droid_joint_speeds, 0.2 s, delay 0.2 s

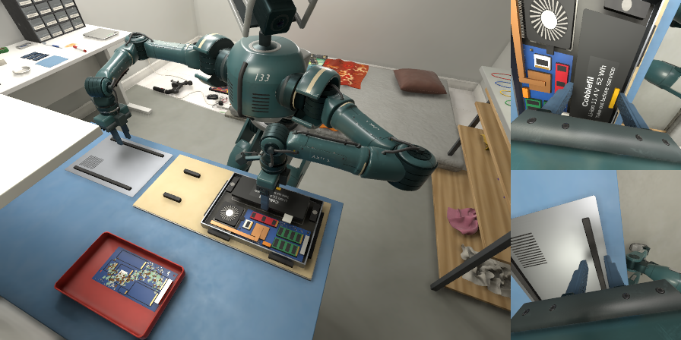R joints 99 71 -100 107 -88 87 -69, 424 -358 33, 1 0 -100, -97 -26 -1, 30. L joints 90 69 -84 137 95 -94 -7, 308 241 57, 0 0 -100, -97 -26 0, 79. Torso joints 245. Base. Camera 688 481 637, -54 -42 -73, -62 78 0

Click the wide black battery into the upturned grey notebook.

[0.00, 0.00, 0.00, 0.00, 0.00, 0.00, 0.00, 0.73, 0.00, 0.00, 0.00, 0.01, 0.00, 0.00, 0.01, 0.37, 0.000, 0.000, 0.000, 0.00]
